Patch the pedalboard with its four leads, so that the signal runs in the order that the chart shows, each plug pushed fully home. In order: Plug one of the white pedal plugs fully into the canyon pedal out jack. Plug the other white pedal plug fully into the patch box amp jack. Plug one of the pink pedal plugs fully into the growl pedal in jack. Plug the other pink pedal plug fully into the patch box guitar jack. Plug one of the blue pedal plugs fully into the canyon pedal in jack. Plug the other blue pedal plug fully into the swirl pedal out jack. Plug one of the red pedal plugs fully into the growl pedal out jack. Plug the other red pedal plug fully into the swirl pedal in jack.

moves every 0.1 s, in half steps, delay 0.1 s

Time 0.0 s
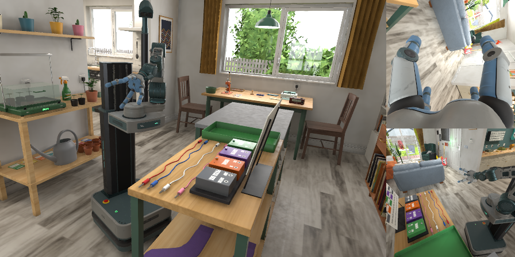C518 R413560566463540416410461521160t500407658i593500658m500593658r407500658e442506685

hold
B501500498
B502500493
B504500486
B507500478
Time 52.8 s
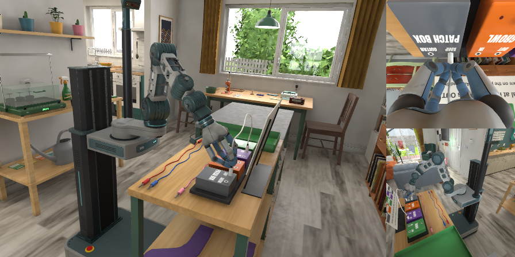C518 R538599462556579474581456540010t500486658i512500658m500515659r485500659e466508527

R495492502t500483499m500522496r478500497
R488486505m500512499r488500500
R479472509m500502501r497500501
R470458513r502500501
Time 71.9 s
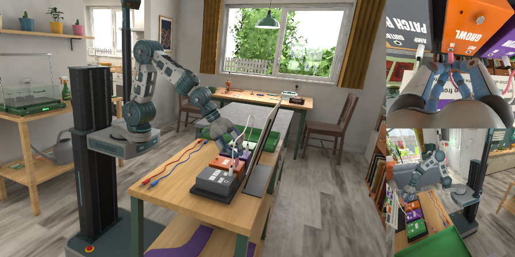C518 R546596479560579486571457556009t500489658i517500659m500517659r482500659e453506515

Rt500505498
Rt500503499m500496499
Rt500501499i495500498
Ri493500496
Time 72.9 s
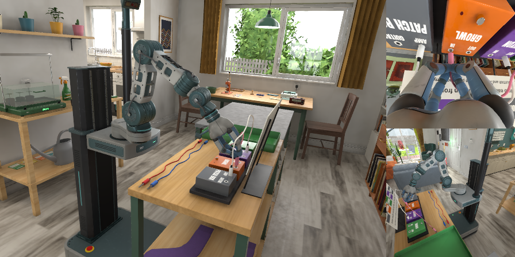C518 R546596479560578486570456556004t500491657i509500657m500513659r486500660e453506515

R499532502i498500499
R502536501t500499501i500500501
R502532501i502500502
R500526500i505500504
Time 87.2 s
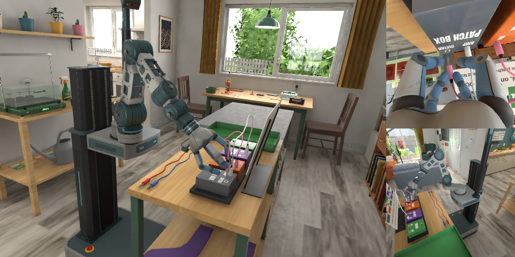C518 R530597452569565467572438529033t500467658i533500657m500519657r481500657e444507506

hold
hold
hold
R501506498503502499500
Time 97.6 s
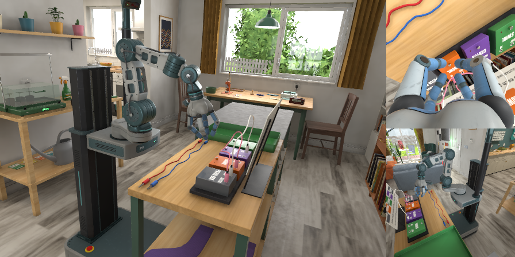C518 R517586507529596504594473477034t500474657i525500658m500526657r474500657e433506527

R504508575532522513500
R505508574530522512500
R505510574530522512500
R505510574530522512500
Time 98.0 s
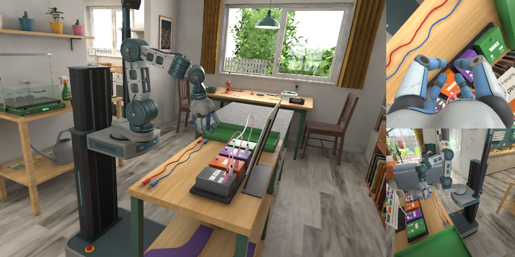C518 R518588524522595521590489457034t500474657i525500658m500526657r474500657e439505527

R505512574529522514500
R507514575529522514500
R507516575530524512500
R506518576530524512500
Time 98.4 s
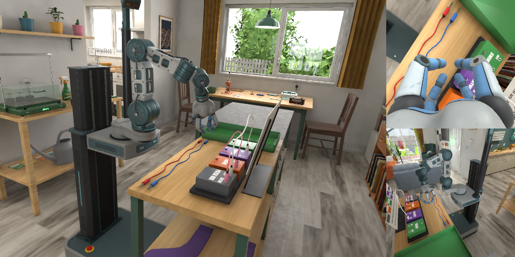C518 R519590540518591537581507442034t500474657i525500658m500526657r474500657e445505527

R506520576530522512500
R509524580530522512500
R510526583530522512500
R508532586530522512500
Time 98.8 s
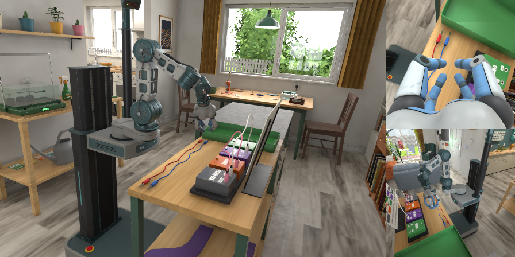C518 R521595558518583553569528433034t500474657i525500658m500526657r474500657e453505528

R508542589530522512500
R508554589526522510500e564510499
R508562582520518509500e574516495
R504566559511510504500e573522496
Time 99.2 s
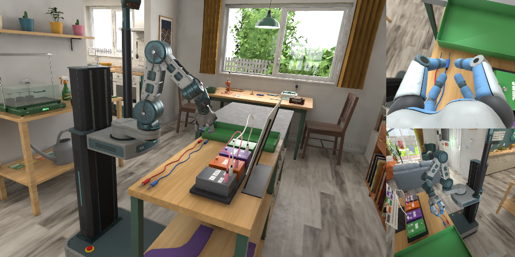C518 R523605577520573566555547431034t500474657i526500658m500526657r474500657e467507529

R502564538e564524500
R500540516
hold
R498502499
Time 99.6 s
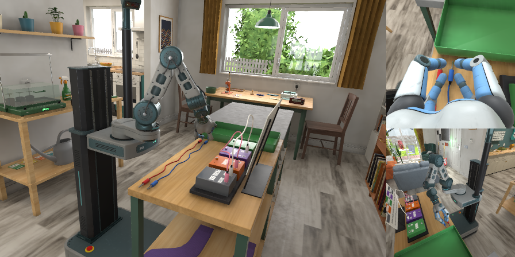C518 R524615584521571567552550431034t500474657i525500658m500526657r474500657e476511529

hold
R500504500
R500512500
R498520499
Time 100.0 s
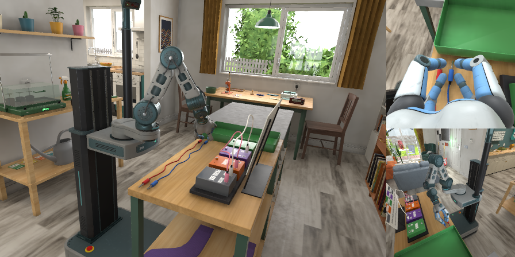C518 R524616584522571567552550431034t500474657i525500658m500526657r474500657e477511529

R500522500
R501520498e514514492
R507512495500508500500e502508492
R512502491500516500500e492500498
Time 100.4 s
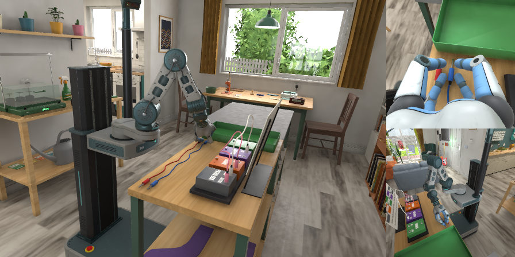C518 R524620584522571567552550430034t500474657i525500658m500526657r474500657e480513528

R516498491500518500500e491496500
R516500491500516500500e491498500
R510500494500510500500
hold
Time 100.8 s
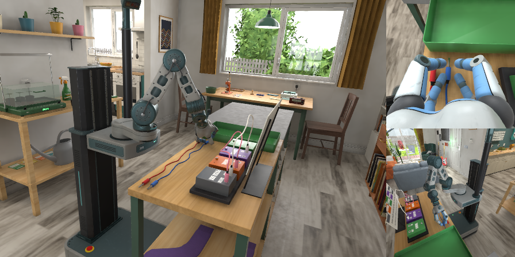C518 R527620582530571564543550425034t500474657i525500658m500526657r474500657e478513528

hold
hold
R495508502
R491514504
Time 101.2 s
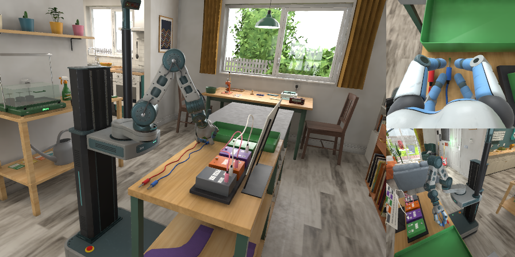C518 R527620582530571564542550425034t500474657i525500658m500526657r474500657e479513528

R494516503
R497512501e505508496
R498508499m500501501
Rr497500501
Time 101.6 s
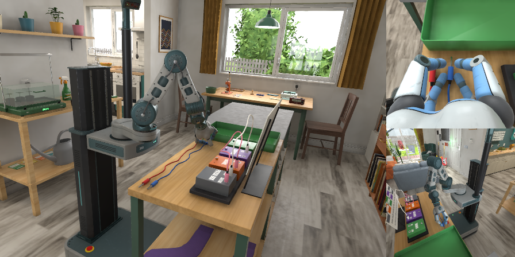C518 R526622583530571564543550425031t500474657i525500658m500524656r477500656e480514528

Rm500504502
Rr495500502
Rt500494501i507500500m500493501r507500501
Rm500489498r511500498
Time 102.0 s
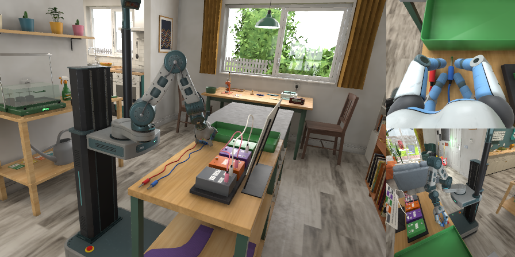C518 R526623583530571564543550425031t500473657i526500658m500523656r477500656e480514527

Rt500495500
Rm500494498r506500498
hold
Rr505501498
Rr505501498
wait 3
Rm500486494r514500494
Rm500484493r515500493
Rm500485493
hold
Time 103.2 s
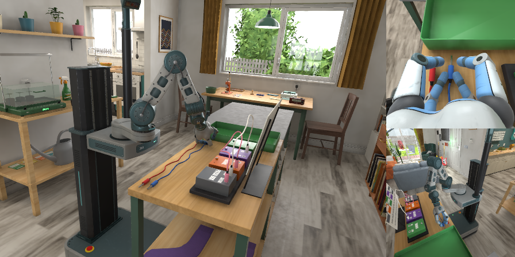C518 R526623582530571564542550424033t500467657i532500658m500519657r481500657e480514527

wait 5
R499494502
R499484502
R499462502e456486492
R503446495498500499500e438482484
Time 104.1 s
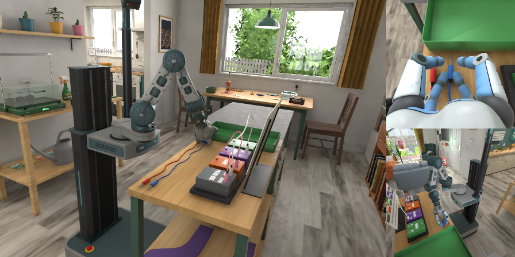C518 R526619583530571564542550424033t500467657i532500658m500519657r481500657e475513527

R511444472489492496500
R521454452478484495500
R517474464481488497500
R508490486494496499500
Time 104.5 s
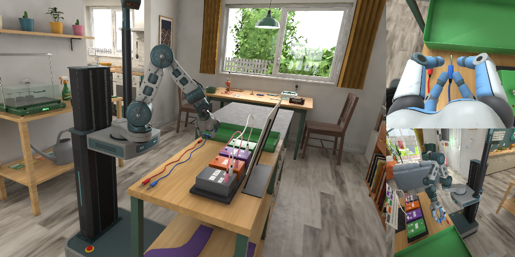C518 R529610575528577558549540423033t500467657i532500658m500519657r481500657e465509524

hold
hold
R508486477486492497500
R515472456474482493500
